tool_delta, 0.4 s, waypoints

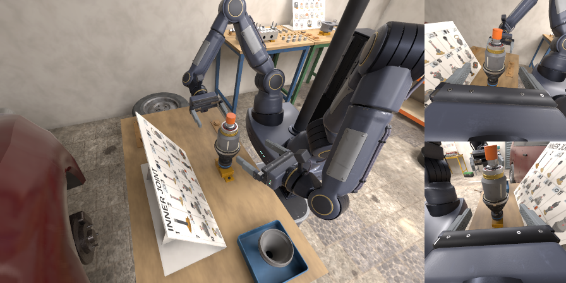R 23 475 589, 42 26 -87, -90 0 -44, 110. L 144 431 388, -58 17 80, 81 0 59, 110. Base. Camera 656, 3 71 70, 100 -4 0

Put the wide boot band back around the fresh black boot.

done
